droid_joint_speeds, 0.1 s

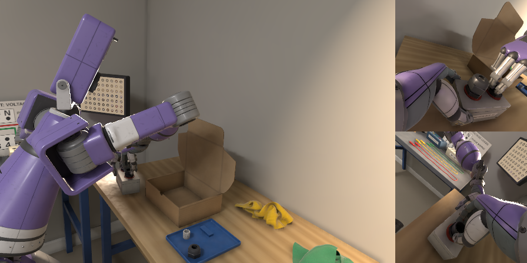R joints 142 19 -123 120 -73 22 170, 346 81 93, 0 0 -100, -11 99 0, 23, tips 16 27 124, 24 66 125, 6 65 124, -10 43 56. L joints 2 64 2 123 111 -35 5, 365 168 46, -17 -82 -54, -98 21 0, 70, tips 14 -4 124, 23 -89 126, 6 -89 125, -10 -43 55. Torso joints 411. Base. Camera -155 -968 626, 61 74 -29, 78 -62 6

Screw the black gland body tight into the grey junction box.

[0.46, -0.34, -0.49, 0.09, 0.58, -0.64, -0.09, 0.90, -0.013, -0.092, 0.025, 0.008, 0.055, 0.015, 0.000, 0.040, 0.010, 0.000, 0.000, 0.000, 0.08, 0.02, -0.08, 0.00, -0.04, 0.03, 0.06, 0.42, 0.000, 0.000, 0.000, 0.000, 0.000, 0.000, 0.000, 0.000, 0.000, 0.000, 0.000, 0.000, 0.000, 0.000, 0.000, 0.00]
